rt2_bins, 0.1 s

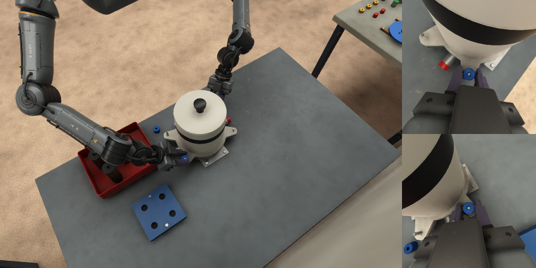R 560 -164 68, 27 65 -71, 93 -37 0, 31. L 446 86 68, 24 -49 -83, -90 -43 -1, 31. Base. Camera 913 -360 994, -38 30 -88, 63 78 -1

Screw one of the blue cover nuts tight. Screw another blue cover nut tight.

0 128 128 128 128 128 129 170 128 128 128 128 128 128 170 128 128 128
